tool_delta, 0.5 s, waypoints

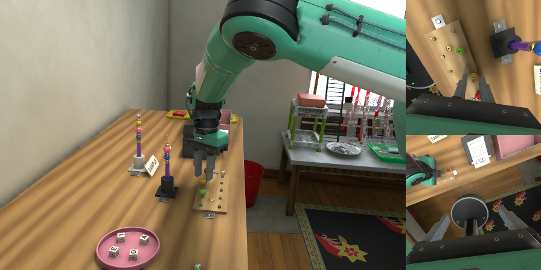R 191 62 892, 0 100 0, 28 0 96, 110. L 20 372 759, 1 100 0, -81 1 59, 26. Base. Camera 414, 2 33 94, 100 -5 0

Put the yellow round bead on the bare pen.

R500500500 L501501519 B500500500
